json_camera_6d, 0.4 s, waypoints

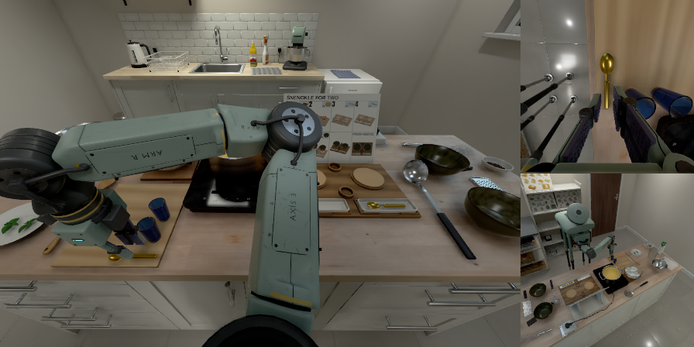R -288 159 415, 0 70 72, 0 -72 70, 19. Base. Head 0 40. Camera 457, 0 -77 -64
{"arm": {"position": [-0.288, 0.159, 0.415], "rotation": [-1.000, 0.000, 0.002, 0.001, -0.716, 0.698], "gripper": 0.019}, "base": [0.000, 0.000, 0.000], "head": [-0.001, 0.700]}

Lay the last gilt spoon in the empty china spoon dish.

{"arm": {"position": [-0.284, 0.188, 0.439], "rotation": [-1.000, -0.007, 0.011, 0.012, -0.699, 0.715], "gripper": 0.019}, "base": [0.000, 0.000, 0.000], "head": [-0.001, 0.700]}
